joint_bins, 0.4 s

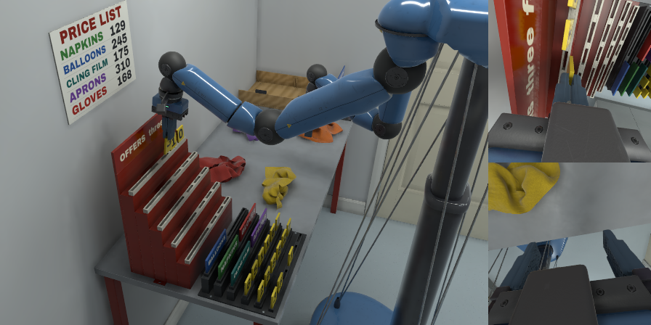R joints 24 -4 118 0 -114 -23, 371 -342 212, 0 0 -100, 0 -100 0, 94. L joints -2 49 72 0 -113 -88, 699 197 399, 13 0 -99, -99 0 -13, 5. Torso joints 845. Base. Camera 66 1286 1097, 28 -79 -54, -94 -34 1

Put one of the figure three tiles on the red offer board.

128 128 128 128 128 128 255 128 159 58 129 143 128 0 128 128 128 128
